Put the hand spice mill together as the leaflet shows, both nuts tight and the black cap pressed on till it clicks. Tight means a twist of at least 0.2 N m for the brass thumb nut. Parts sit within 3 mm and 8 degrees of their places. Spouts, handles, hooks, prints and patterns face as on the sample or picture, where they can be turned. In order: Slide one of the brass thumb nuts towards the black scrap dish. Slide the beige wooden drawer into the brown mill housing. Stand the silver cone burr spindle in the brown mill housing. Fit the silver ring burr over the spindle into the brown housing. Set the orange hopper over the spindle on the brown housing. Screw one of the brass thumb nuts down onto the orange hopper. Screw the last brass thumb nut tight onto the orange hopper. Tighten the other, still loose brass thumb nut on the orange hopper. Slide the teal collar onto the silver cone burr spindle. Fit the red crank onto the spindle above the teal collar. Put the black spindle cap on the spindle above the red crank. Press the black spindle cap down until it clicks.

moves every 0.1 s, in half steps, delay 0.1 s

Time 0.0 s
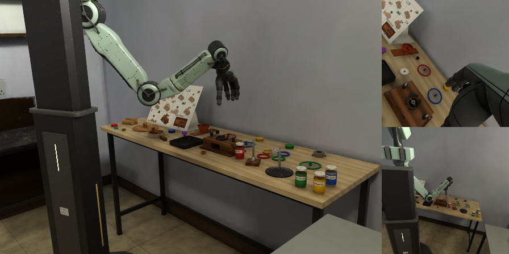C514 R537573659500600500545500589115t519487648i527625649m505626650r484626645e453558632

hold
Rm500498500
Ri497500500m500477498r500488501
Ri495500500m501448482r500451492
Ri493500499m502436455r502430465
Rm502455450r503442438
Rm502481465r503474446
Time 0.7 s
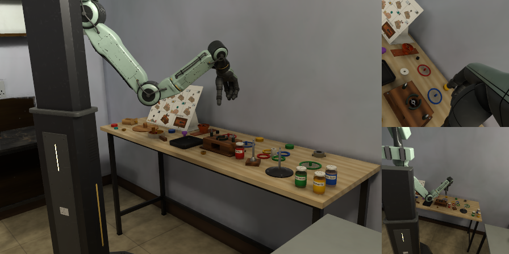C514 R537573659500600500545500589086t519487647i521622649m506562618r484562623e453558632

Rm501496487r501495471
Rm500498492r500500491
Ri500501500m500500494
R493514501t500503501i500497500m500500496
R484536504t500507501i500493500
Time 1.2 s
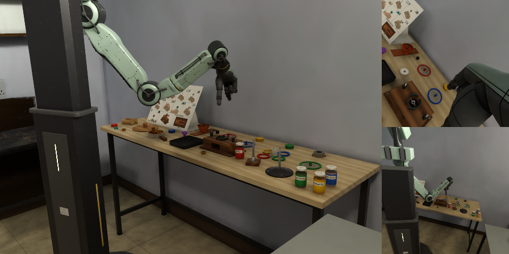C514 R536573659500600500545500589081t520487648i520621650m508553590r486549580e453558632

R473562507t500510501i500491500
R464582509t500511500i500491500
R457594511t500510500i500490500
R456596509t500510500i500490500
R456598509t500510500i500489500
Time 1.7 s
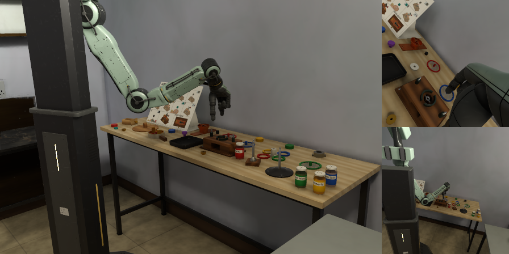C514 R527594661500600500545500589058t520502649i520605650m508553590r486549580e440566633

R457600511t500511500i500489500
R457596511t500511500i500489500
R457592511t500510500i500490500
R464578509t500510500i500490500
R474558505t500510500i500495500
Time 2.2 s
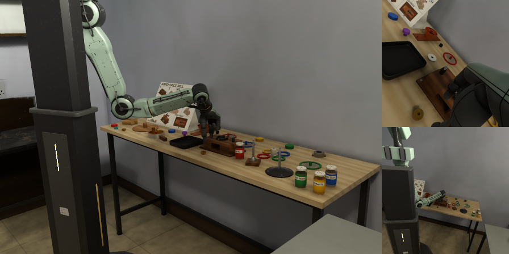C514 R516620664500600500545500589033t520519649i520589650m508553590r486549580e423573634

R486532503t500501500i500499500
R494512503t500507499i501490498m500500498r500500499
Rt500501500i500498500m500499500r500499500
Rt500504500m500500501r500500501
Rt500505499i500497499m500500501r500500499
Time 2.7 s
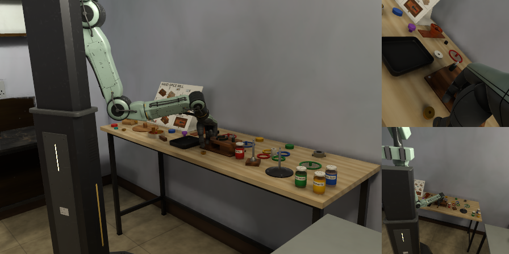C514 R513627665500600500545500589021t520527649i521581650m508552589r487548579e418574634

R494510500t500501500i500501500r500501500
R486526503t500502500i500498500
R484534504t500506499i500494499m500500497r500500498
R490536504t500500501i499502500m500501500r500500501
R497530503m500500501
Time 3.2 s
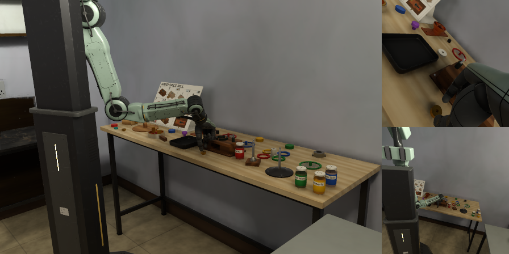C514 R511632665500600500545500589014t520532648i521578649m508552588r487549578e416574634

R500524500i499505501
R500514500t500499500
R499506499
hold
hold
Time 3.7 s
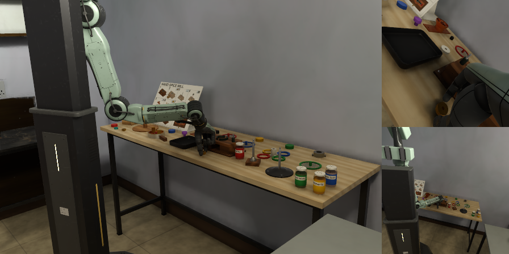C514 R510637665500600500545500589020t520529649i520583650m508552590r486549580e415574634

Rt500502500
Rt500505500i501496500
Rt500506500i501495500
Rt500506500i501495500
Rt500505500i500495500
Rt500502500i500495500
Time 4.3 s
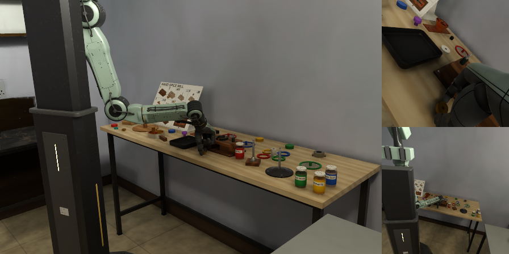C514 R510637665500600500545500589012t520535649i521579650m508552590r486549580e415574634

Rt500504499i500496499m500500499r500500499
Rt500510497i501491497m500500497r500500496
Rt501516495i502487496m500499496
Ri502486496m500500496r500500496
Rt502516496i502485496m500500496r500500497
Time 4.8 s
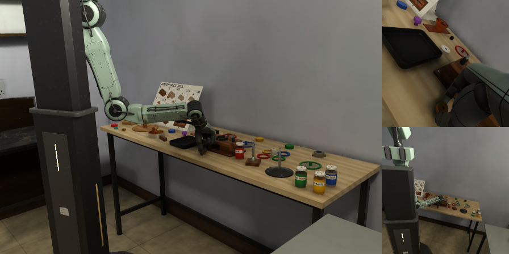C514 R510637665500600500545500589008t519537649i521577650m508552587r486549577e415574634

Rt503515496m500500496r500500497
Rm500500496r500500497
Rm500500496r500501497
R496490504
R487478513m500500496r500501497
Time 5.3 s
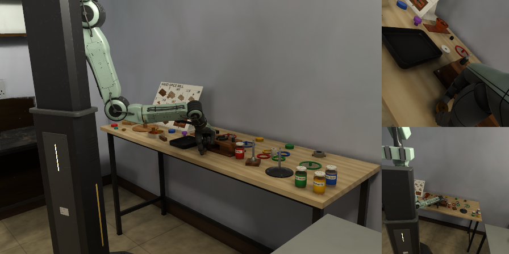C514 R510637665500600500545500589008t519538649i521576650m508552581r486549572e415574634

R473480524
R458490537m500501497r500501497
R454500542
R457508539
R470514526
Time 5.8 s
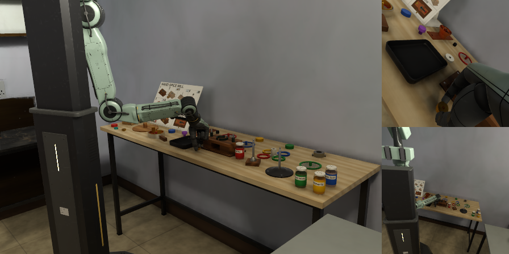C514 R502633673500600500545500589008t519537649i521576650m508553576r486551568e408576635

R486518511
R497514503
hold
R500500500
hold
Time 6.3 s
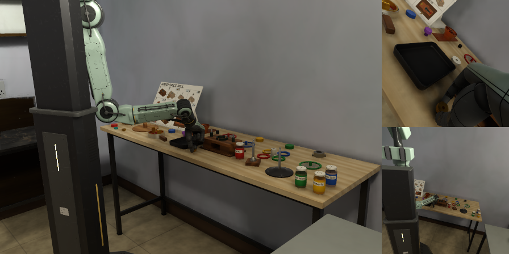C514 R498637676500600500545500589008t519537649i521576650m508553576r486551568e404576635

Rt503514496i502486496m500501500r500501500
Rt501507498i501493498
Rt499500500i500500501m500499500r500499500
Rt500499500i500501500m500499500r500499500
R500498500
Rt501499500i500500499
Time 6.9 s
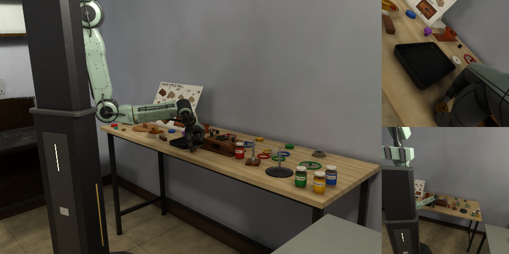C514 R498637676500600500545500589011t518536649i520578651m508553576r486551568e404576635

Ri500501500
Rt500494500i499505500m500500502r500500501
Rt500493500i499506500m500499507r500498506
Rt500495500i499504500m500498508r500499506
Ri500501500m500499508r500499507
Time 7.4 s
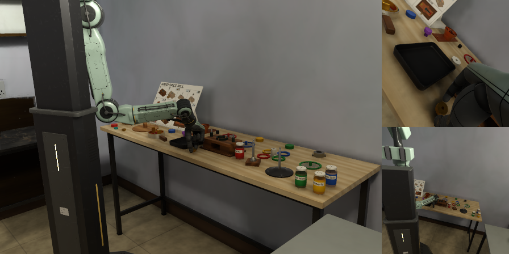C514 R498637676500600500545500589019t519530649i520584650m508552580r487549571e404576635

Ri500499500m500501505r500499506
Rm499502504r500499505
Rm500500503
Rm500500503
R500484500r500500501
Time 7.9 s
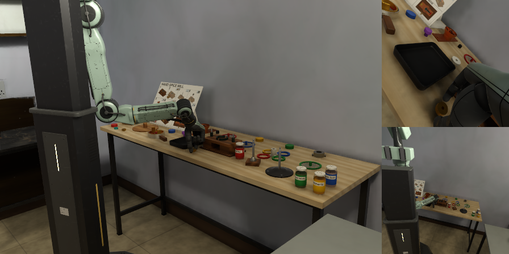C514 R498637676500600500545500589020t519529649i520584650m508552588r487548579e404576635

R500460500
R493434504500494500500
R480414511500486500500
R460414522500482500500
R439428534499480501500
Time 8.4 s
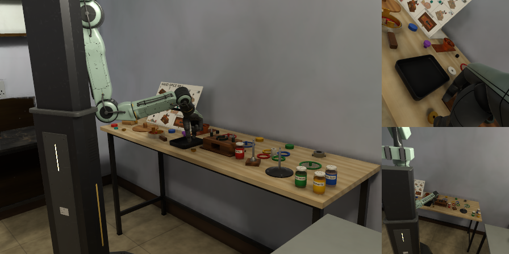C514 R495620678501600500539500592020t519529649i520583650m508552590r487548580e404576635

R420448544500478503500
R409466549501476501500
R404484554501474501500
R403496552500474503500
R403502552500474503500
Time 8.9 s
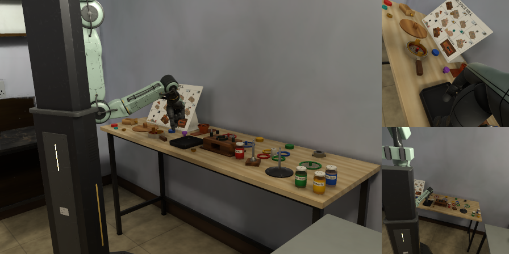C514 R472610691501600500518500598020t519529649i520583650m508552590r487548580e394576633

R404504554501472501500
R404504554501472501500
R401504553501472501500
R401504553503470503500
R402504551503470503500
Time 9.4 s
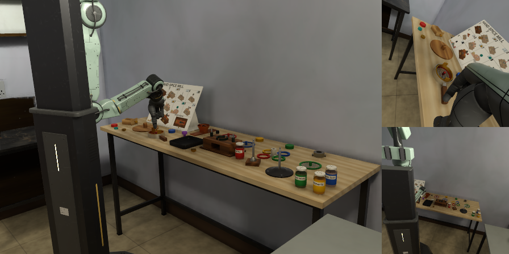C514 R445611705501600499492501600020t519529649i520583650m508552590r487548580e386576627

R402504548501470501500
R399504548501470501500
R399504548503468503500
R399504545503468503500
R399504545501468501500
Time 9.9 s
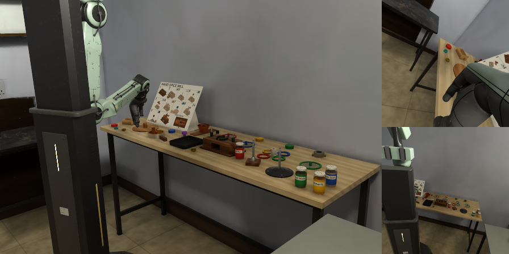C514 R418612718501600499464501593020t519529649i520583650m508552590r487548580e387576623

R397504544501468501500
R397504541501470504500
R396504539501470504500
R395504538501468501500
R396502536501468501500
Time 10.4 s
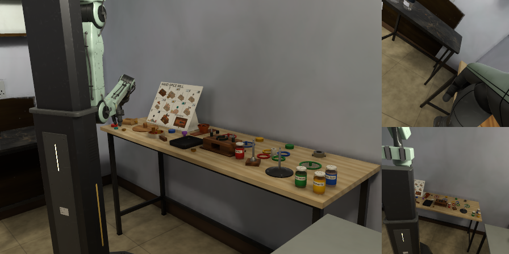C514 R390613729501600499439501579020t519529649i520583650m508552590r487548580e393576627

R395504535501468504500
R393504534501470504500
R393504531501470501500
R392502529501470501500
R392502529500472503500
